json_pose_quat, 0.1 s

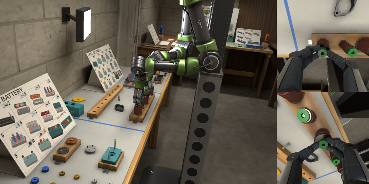R 243 11 106, -1 2 -100, -90 43 1, 15, tips 0 -17 144, 12 15 146, -12 14 145. L 240 170 106, 1 1 -100, -8 -100 -1, 15, tips 0 17 144, 12 -14 145, -12 -15 146. Base. Camera -20 1394 648, 20 -91 -36, -97 -24 8
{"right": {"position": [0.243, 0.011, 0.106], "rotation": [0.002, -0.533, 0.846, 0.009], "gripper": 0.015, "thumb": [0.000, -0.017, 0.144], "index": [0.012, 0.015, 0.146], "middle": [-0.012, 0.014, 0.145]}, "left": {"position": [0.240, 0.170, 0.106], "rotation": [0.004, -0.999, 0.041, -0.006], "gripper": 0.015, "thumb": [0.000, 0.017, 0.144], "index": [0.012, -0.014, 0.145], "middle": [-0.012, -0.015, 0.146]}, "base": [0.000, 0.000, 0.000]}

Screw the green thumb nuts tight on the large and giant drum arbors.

{"right": {"position": [0.244, 0.010, 0.105], "rotation": [-0.001, -0.325, 0.946, 0.000], "gripper": 0.001, "thumb": [0.000, -0.015, 0.143], "index": [0.012, 0.012, 0.145], "middle": [-0.012, 0.012, 0.144]}, "left": {"position": [0.239, 0.170, 0.105], "rotation": [0.000, -0.963, 0.269, -0.001], "gripper": 0.000, "thumb": [0.000, 0.014, 0.143], "index": [0.012, -0.013, 0.145], "middle": [-0.012, -0.012, 0.145]}}
